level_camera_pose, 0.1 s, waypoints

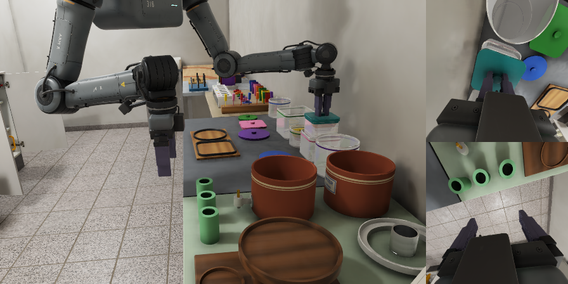R -119 302 712, 0 100 0, 0 0 -100, 94. L 384 317 1152, 0 100 0, -97 0 -24, 21. Base. Camera 488, -1 34 94, 100 4 0
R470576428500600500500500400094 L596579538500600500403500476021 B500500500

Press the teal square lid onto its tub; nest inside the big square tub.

R470575428500600500500500400094 L596587538500600500403500478014
